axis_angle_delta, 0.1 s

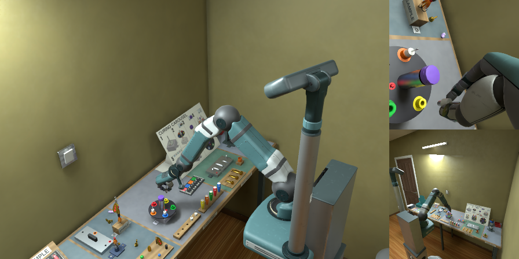R 654 39 139, 16 -30 -94, 88 48 -1, 1, tips 15 35 124, 16 59 125, 7 44 64. Base. Camera -366 1065 1317, 54 -67 -51, -79 -61 -4

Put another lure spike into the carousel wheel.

position: 1.0 -0.2 -2.5; rotation: -0.19 -0.91 -0.37 0.7; gripper: 0.0; thumb: 0.1 1.2 -0.3; index: 0.2 -1.3 -0.4; middle: 0.0 0.0 0.0
base: 0.0 0.0 0.0
